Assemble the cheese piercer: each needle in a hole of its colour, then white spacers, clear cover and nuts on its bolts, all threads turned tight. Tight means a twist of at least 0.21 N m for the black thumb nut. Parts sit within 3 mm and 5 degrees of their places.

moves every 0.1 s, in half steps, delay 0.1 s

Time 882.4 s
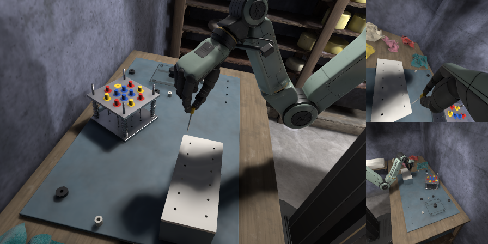C541 R515593377494600495417492445000t519542648i522567650m508552577r487550569e598603396

R425484574m500501499r500501499
R428490574
R428494574
R425500574
R425504574
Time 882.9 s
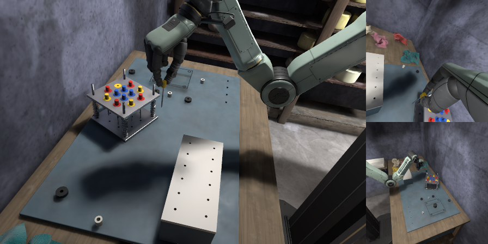C541 R495589397495600495417493445000t519542648i522567650m508554576r487551567e582592406

R427506575
R427510575
R427512573501500502500
R430514570
R435516564
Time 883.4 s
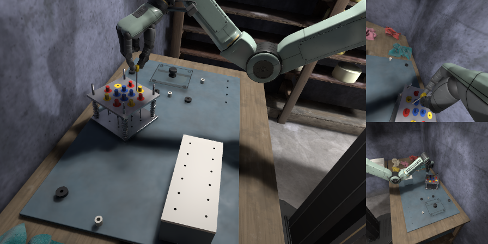C541 R474591417495600494417493444000t519542648i522567650m508554576r487551567e570578417

R442518559
R450520550
R463524538
R475524524
R487514510
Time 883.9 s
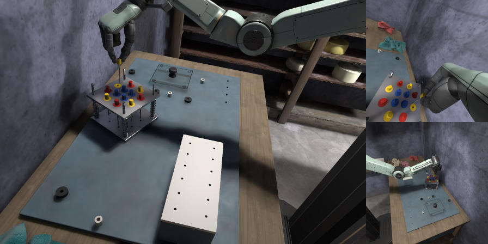C541 R459596432495600494417493444000t519542648i522567650m508554576r487551567e561562425

hold
hold
hold
hold
R500506503
